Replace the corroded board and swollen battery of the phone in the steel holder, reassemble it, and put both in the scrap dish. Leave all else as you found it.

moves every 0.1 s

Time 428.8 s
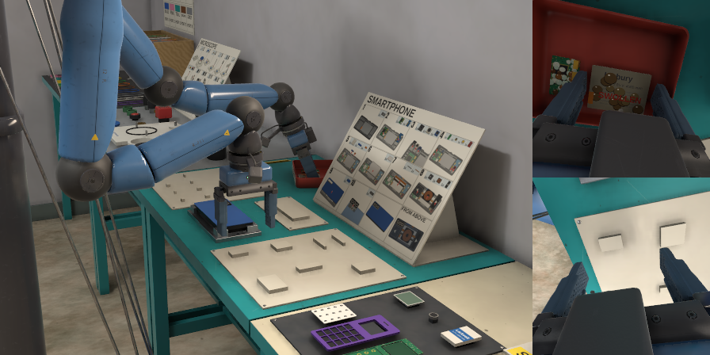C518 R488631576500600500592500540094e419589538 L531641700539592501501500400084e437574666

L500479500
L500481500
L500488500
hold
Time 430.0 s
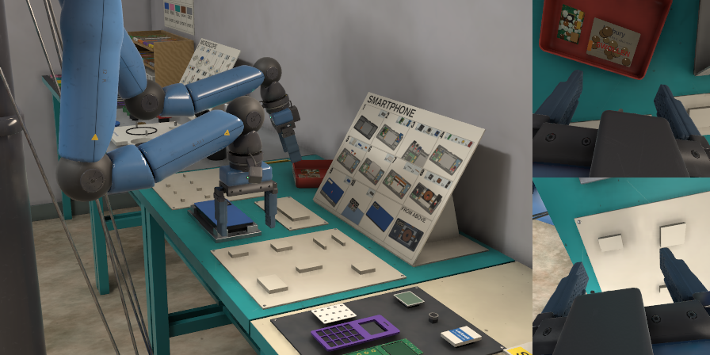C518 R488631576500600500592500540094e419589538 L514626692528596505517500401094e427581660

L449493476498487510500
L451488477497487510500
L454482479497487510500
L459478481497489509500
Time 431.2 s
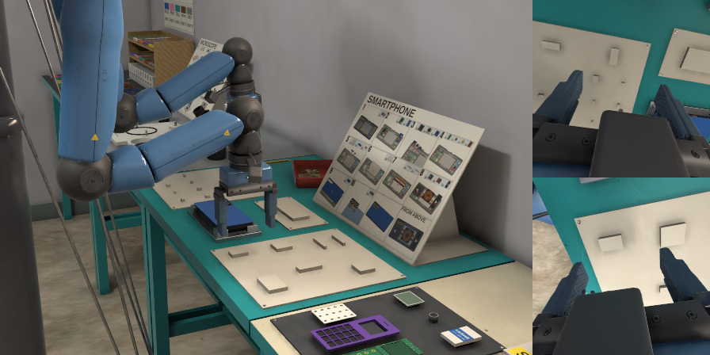C518 R488631576500600500592500540094e419589538 L487614679509599504540500408094e412587652

hold
hold
hold
hold
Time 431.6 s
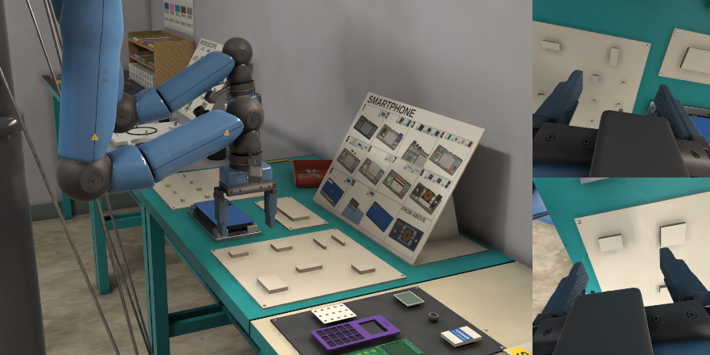C518 R488631576500600500592500540094e419589538 L487614679509599504540500408094e412587652

done
